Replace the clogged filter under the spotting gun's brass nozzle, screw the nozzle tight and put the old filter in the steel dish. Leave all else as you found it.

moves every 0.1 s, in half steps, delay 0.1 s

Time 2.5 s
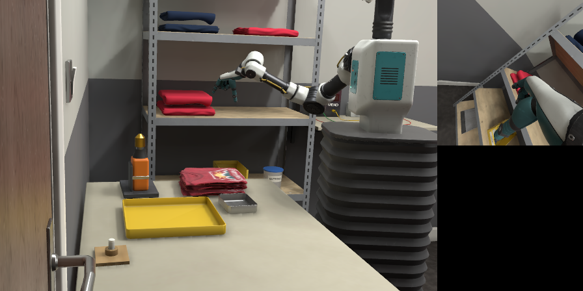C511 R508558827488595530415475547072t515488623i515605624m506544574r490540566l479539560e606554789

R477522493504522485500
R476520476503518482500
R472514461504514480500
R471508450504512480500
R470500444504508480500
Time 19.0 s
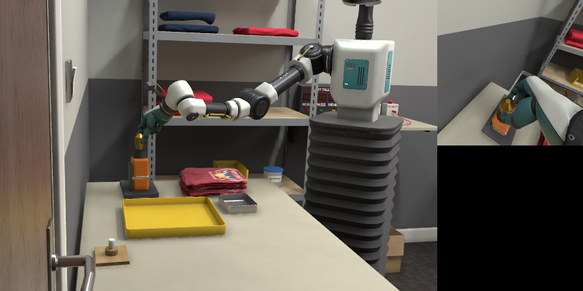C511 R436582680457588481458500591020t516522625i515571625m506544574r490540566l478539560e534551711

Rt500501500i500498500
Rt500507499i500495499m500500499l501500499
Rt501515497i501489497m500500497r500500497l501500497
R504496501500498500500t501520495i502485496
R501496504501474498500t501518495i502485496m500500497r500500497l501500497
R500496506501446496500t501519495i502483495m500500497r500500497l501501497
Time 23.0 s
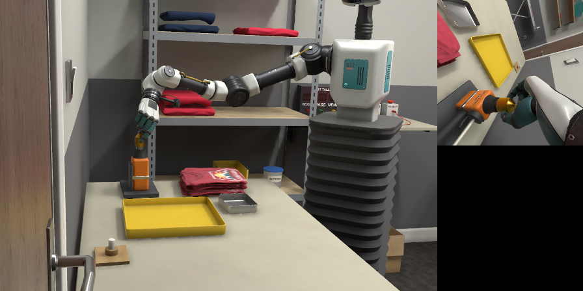C511 R436582679457589483537500407019t515523625i515569625m507545563r490543556l478541551e518543740

R505494497500560494500t501496500i500506500m500500501
R501494496499570489500t501495500i500507500m500499505r500499502l501498502
R500496494499580483500t500497500i500504500m500498507r500499506l501498505
R495494495494590476500m500498507r500499505l500499504
R494492498488596470500m500500506l500500503
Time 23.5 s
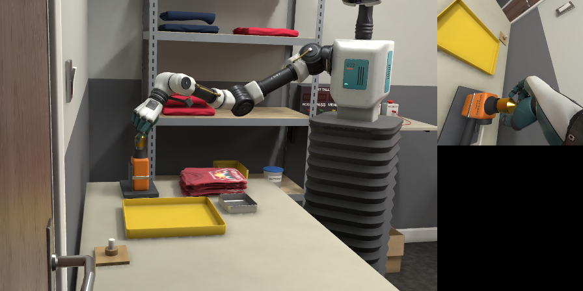C511 R436582678469594511466499406027t515517625i515576625m507543570r490541561l479539555e524553738

R495494503480596467500r500500502l500500502
R496496507473592471500m499501503r500500502
R497494510468594474500r500500502l500500502
R499496510462592481500m500500501r500500502
R502496509460590489500r500500502l501500502
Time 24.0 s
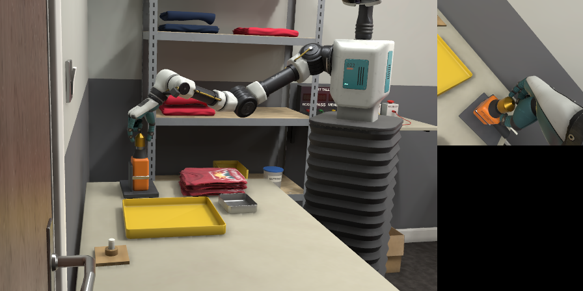C511 R436582679501600495405499467027t515517625i515576625m506544574r490540564l478539558e525553731

R506498510460588495500r500500502
R508498508462588502500
R509498507465588507500l500500501
R510498503470592510500
R511498499478594512500
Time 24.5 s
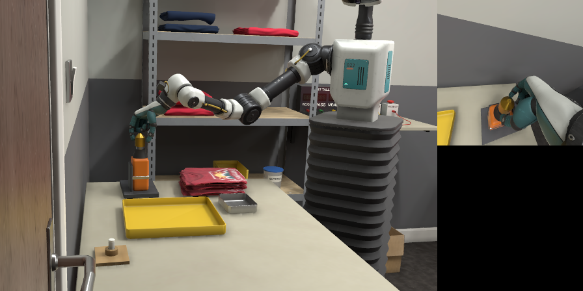C511 R436582680485593467409500541027t515517625i515576625m506543574r490540566l479539559e529559733

R511498497487588511500
R509498496494578507500
R507496496496564505500
R507494498499532502500
hold
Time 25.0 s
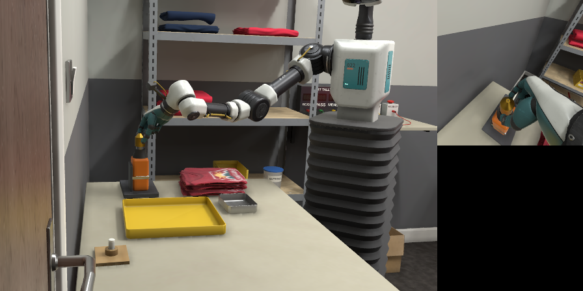C511 R437582679457588479457501590027t515517625i515576625m506543574r490540566l478539560e534553713

R503496503
R504496501500500500500
hold
hold
hold
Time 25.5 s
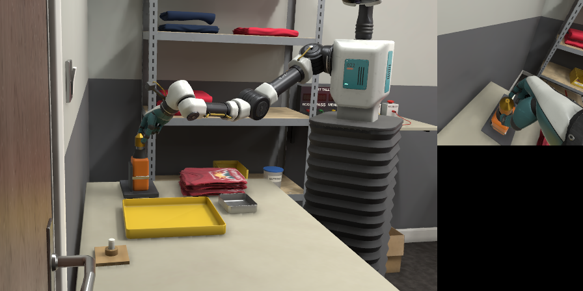C511 R437582680458588480459500591027t515517625i515576625m506543574r490540566l478539560e534552711

hold
R501496502
hold
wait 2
Rt500506500i500491501
Ri500490501
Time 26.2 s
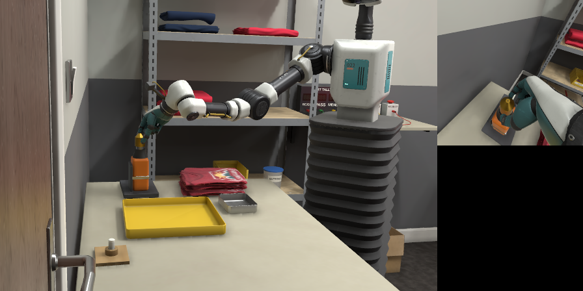C511 R437582680458588480458500591027t515517625i515576625m506543574r490540566l478539560e534552711

Ri500495500
Rt500505500i500497499
Rt500505499i501491498
Rt501511497i502485496m500500497r500500497l500500497
Rt501517495i503480494l501500497
Rm500500497r500500497
R502494501500488500500t501517496i503482495m500500497r500500497l501501498
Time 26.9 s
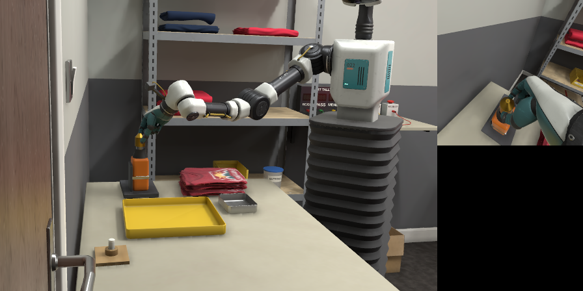C511 R436582680458588480459500591017t515523624i515567625m507544572r490540563l479539557e534552711

R499494504502460499500m500500497l501501498
R496494505503438497500m500500497r500500497l500500498
R495492505507424491500m500500497r500500497l500500498
R493492502513414489500
R494492498522408490500m500500497r500501497l500501498
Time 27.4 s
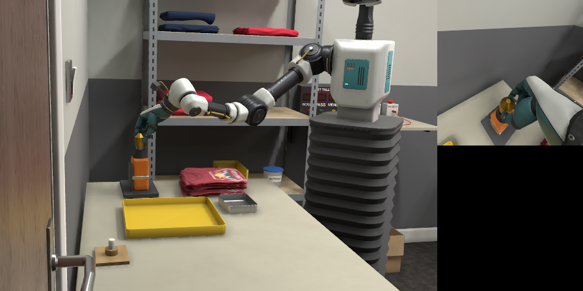C511 R436582680472591468426500567017t515523624i515567625m507544568r490540560l479540554e532559724

R497492495528408489500
R498492493535410493500m500500497l500501498
R500492492537410500500
R505492491540412507500t502517496m500501498r500501499l500501499
R507494491540412513500
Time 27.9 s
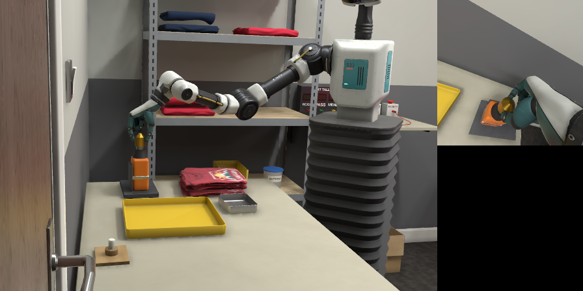C511 R435582679502599486401500487017t515523624i515567625m507544564r490541557l478541552e526554732

R508494492536414521500
R512494495532414526500
R513496499527412529500
R512496501520408531500
R513496504513410529500
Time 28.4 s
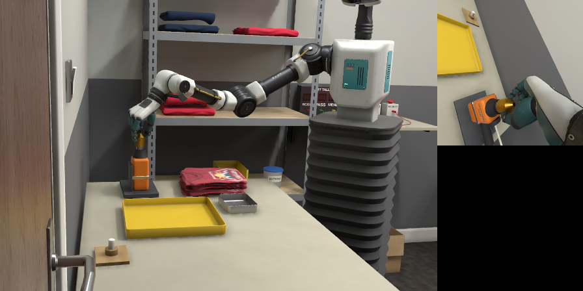C511 R436582678476596513451500413018t515523624i515567625m507545562r490542556l478542551e524553736

R511498505506414524500
R509496507503418519500
R508496508499424512500
R504496509498432506500
R504496507499448504500
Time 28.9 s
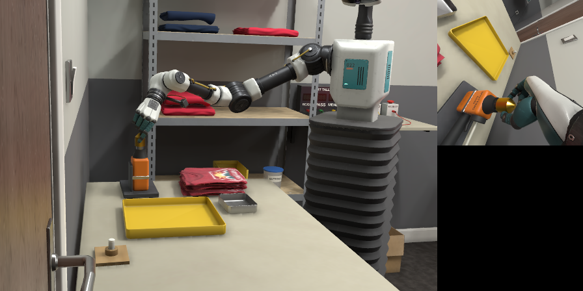C511 R436582679456589489525500403018t516523624i515567626m507545562r490542556l478542551e519545741

R505496504499476502500
R506496502500494500500
hold
hold
R506496502500502500500t500509498i501491498
